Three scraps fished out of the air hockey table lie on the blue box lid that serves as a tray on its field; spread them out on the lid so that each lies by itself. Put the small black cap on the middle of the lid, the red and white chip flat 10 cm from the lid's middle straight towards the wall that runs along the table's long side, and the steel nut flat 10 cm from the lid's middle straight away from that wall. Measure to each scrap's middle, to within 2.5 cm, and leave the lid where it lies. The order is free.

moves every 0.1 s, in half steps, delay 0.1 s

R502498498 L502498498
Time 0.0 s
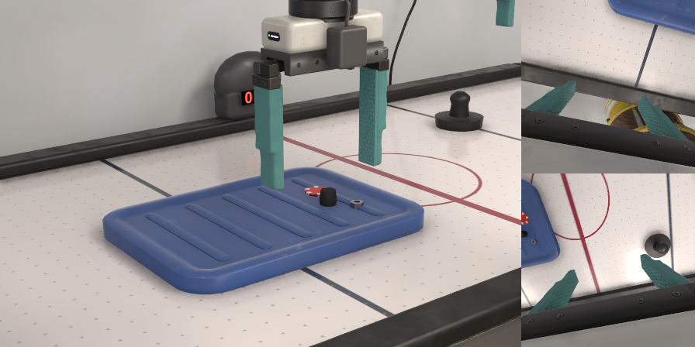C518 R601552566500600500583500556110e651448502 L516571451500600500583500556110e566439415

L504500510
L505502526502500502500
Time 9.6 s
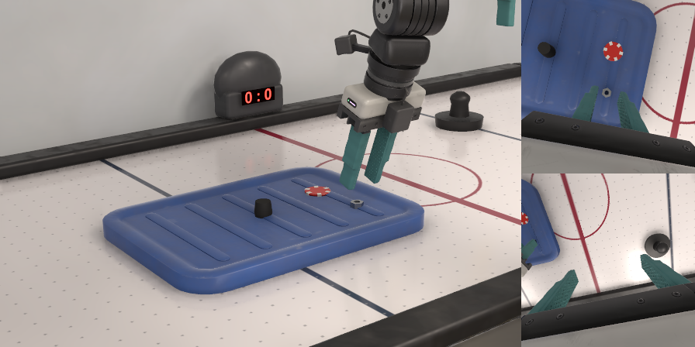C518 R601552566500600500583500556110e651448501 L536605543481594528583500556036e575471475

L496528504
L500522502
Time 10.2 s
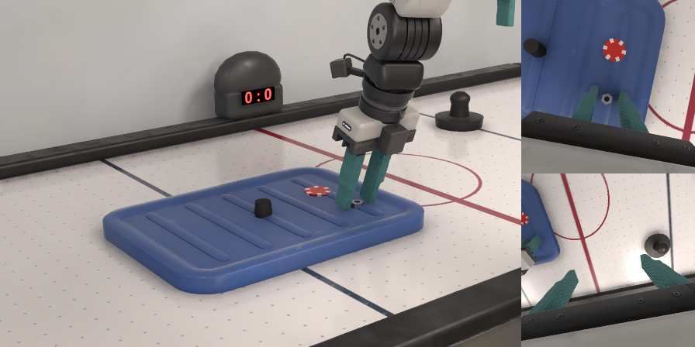C518 R601552566500600500583500556110e651448501 L535613544481594528583500556036e573478478

hold
hold
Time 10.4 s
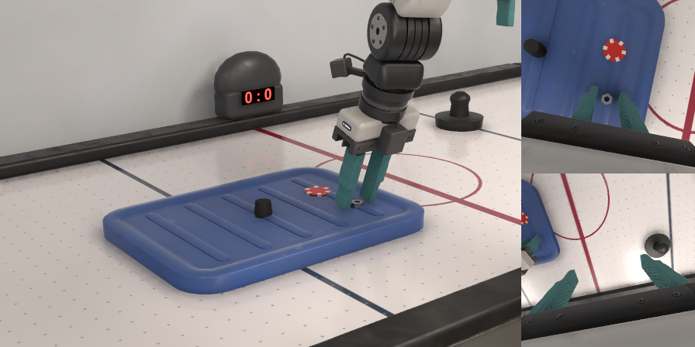C518 R601552566500600500583500556110e651448501 L535612544481594528583500556036e573478478

hold
hold
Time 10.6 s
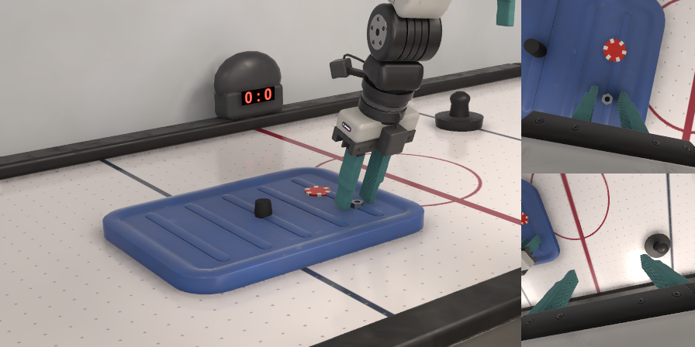C518 R601552566500600500583500556110e651448501 L535613544481594529583500556036e573477478

hold
hold
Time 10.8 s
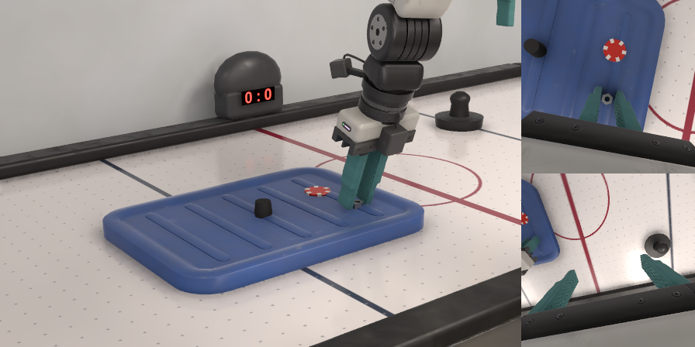C518 R601552566500600500583500556110e651448501 L535612544481594529583500556016e573477478

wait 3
L496482492
L489466482
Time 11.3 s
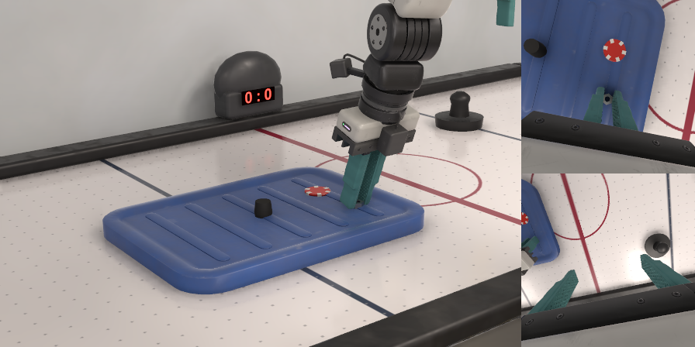C518 R601552566500600500583500556110e651448501 L535612544481594529583500556016e573477478

L472464459
L457472436
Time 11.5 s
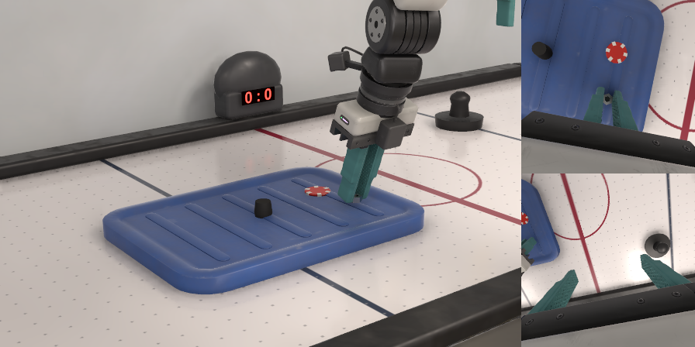C518 R601552566500600500583500556110e651448501 L533609543481594529583500556016e572474476

L447486426
L447496426
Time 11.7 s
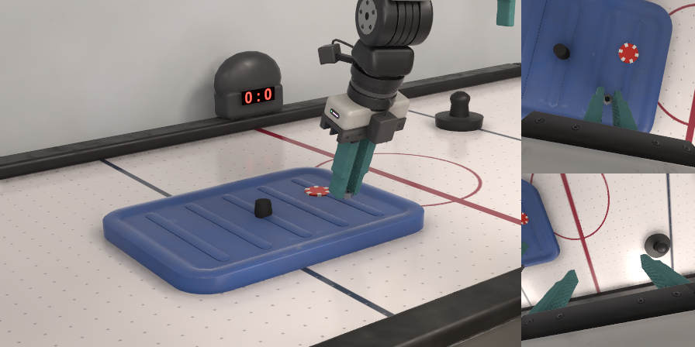C518 R601552566500600500583500556110e651448501 L528606536481594529583500556016e568471471

L453506432
L458512442
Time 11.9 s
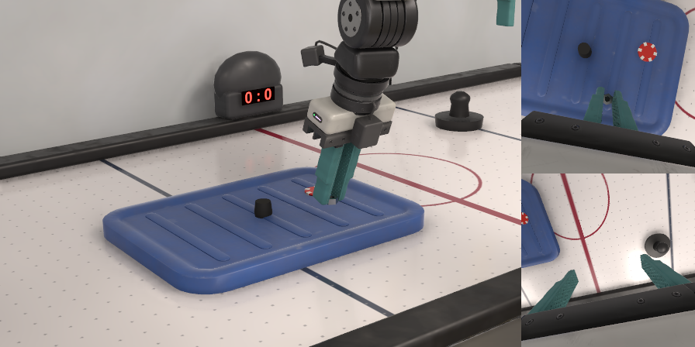C518 R601552566500600500583500556110e651448501 L523605528481594529583500556016e563469465

L472520457
L481524471
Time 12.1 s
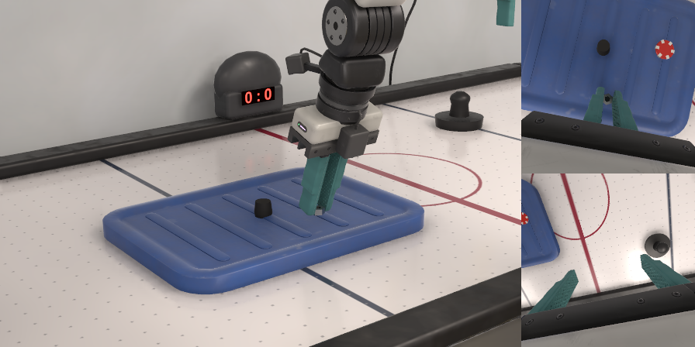C518 R601552566500600500583500556110e651448501 L517607520481594529583499556016e556470460

L491522484
L496516494500500502516
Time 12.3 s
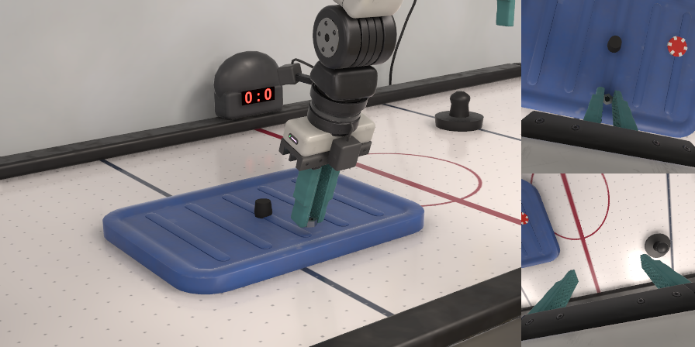C518 R601552566500600500583500556110e651448501 L515610518481594529583499556016e555471460

L500508498
L502502500
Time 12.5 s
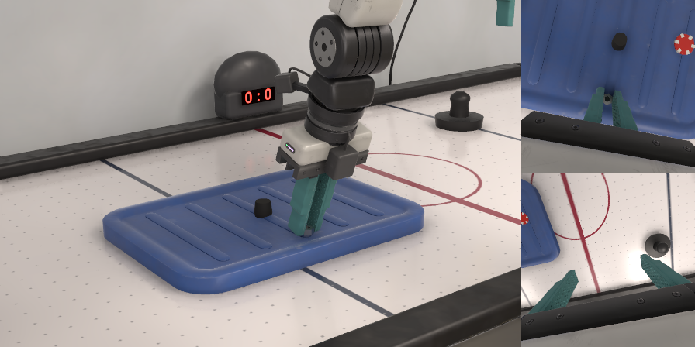C518 R601552566500600500583500556110e651448501 L515612517481594529583500556016e555472460

hold
hold
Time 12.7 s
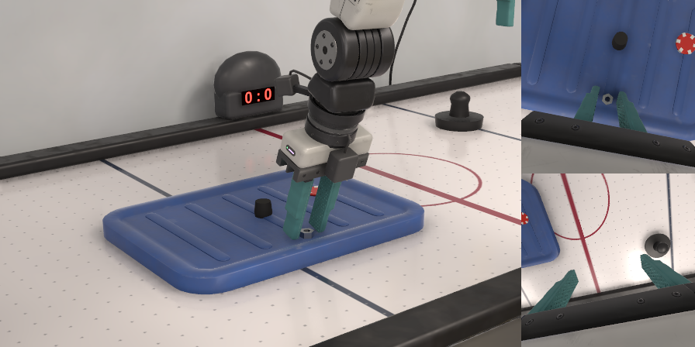C518 R601552566500600500583500556110e651448501 L515612517480594529583500556032e555473461

hold
L502482502
L504464510500500500526
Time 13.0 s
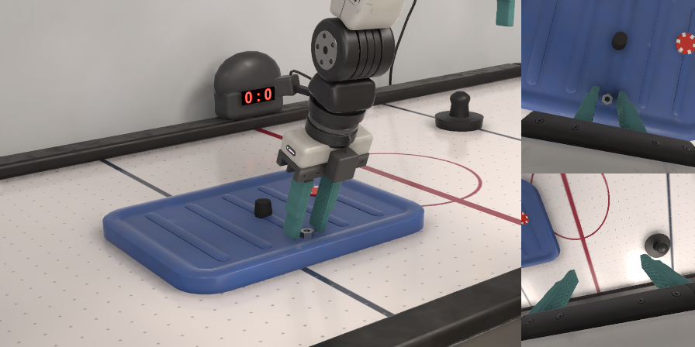C518 R601552566500600500583500556110e651448501 L515612517480594528583500556032e555473461

L508458536
L513462565
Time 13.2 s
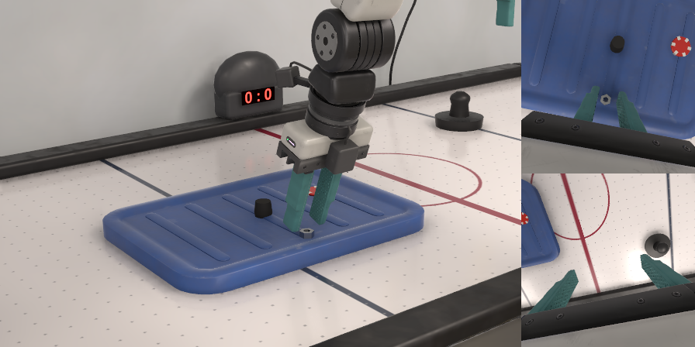C518 R601552566500600500583500556110e651448501 L515609518480594529583500556032e556470460

L518474587
L520486595
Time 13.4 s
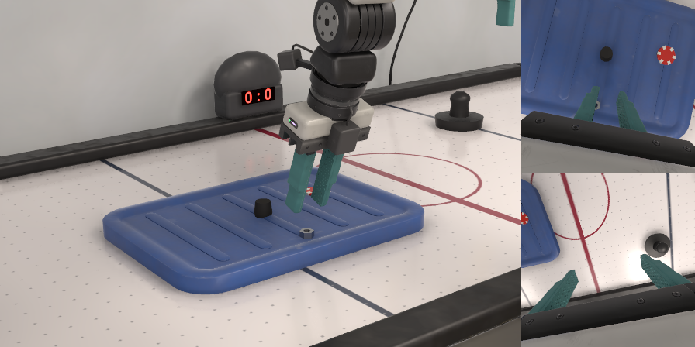C518 R601552566500600500583500556110e651448501 L516604526481594529583500556037e559469462

L520492597
L520496595
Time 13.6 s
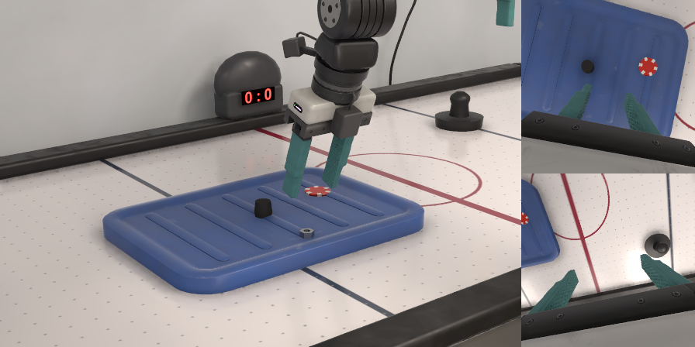C518 R601552566500600500583500556110e651448501 L518603537481594528583500556058e562472467

L516500583
L513502567
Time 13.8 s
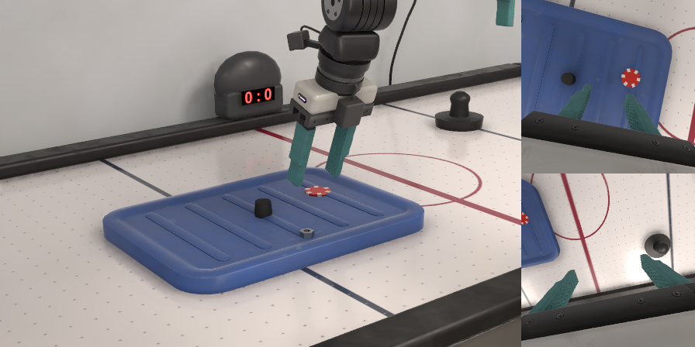C518 R601552566500600500583500556110e651448501 L520603547481594528583500556058e565477473

L510502546
L509502528
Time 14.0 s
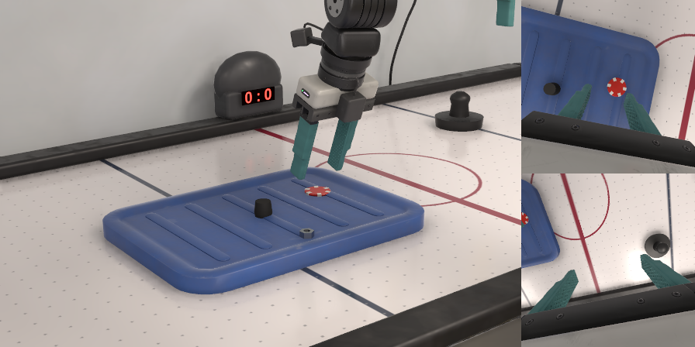C518 R601552566500600500583500556110e651448501 L522603557481594528583500556058e567483478

L503500514
hold
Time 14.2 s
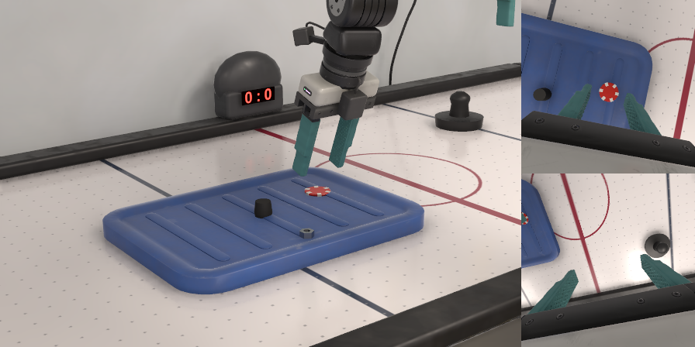C518 R601552566500600500583500556110e651448501 L523604559481594528583500556058e568483479

L500498498
hold
